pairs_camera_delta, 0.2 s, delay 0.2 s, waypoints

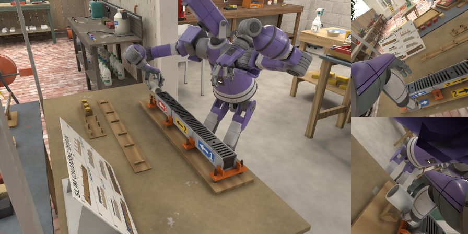R -116 -174 1627, 16 97 16, 91 -21 37, 38, tips 16 19 124, 24 72 126, 6 72 125, -10 43 56. L 191 -143 1134, 1 88 47, 81 -28 52, 71, tips 15 -4 125, 24 -90 125, 6 -90 126, -10 -40 66. Base. Camera 728, 0 -88 -47

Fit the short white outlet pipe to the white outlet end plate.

R: position x=+0 y=+20 z=+9 rotation rx=+1.3 ry=-0.6 rz=+0.9 grip=-14 thumb thumb_x=+1 thumb_y=+14 thumb_z=-2 index index_x=-1 index_y=-7 index_z=-1 middle middle_x=+0 middle_y=-5 middle_z=-1 ring ring_x=+0 ring_y=-1 ring_z=+0 | L: position x=+0 y=+0 z=+0 rotation rx=-0.4 ry=+0.0 rz=-0.1 grip=+1 thumb thumb_x=+0 thumb_y=+1 thumb_z=+0 index index_x=+0 index_y=+0 index_z=+0 middle middle_x=+0 middle_y=+0 middle_z=+0 ring ring_x=+0 ring_y=+0 ring_z=+0 | base forward=+0 left=+0 turn_left=+0.0
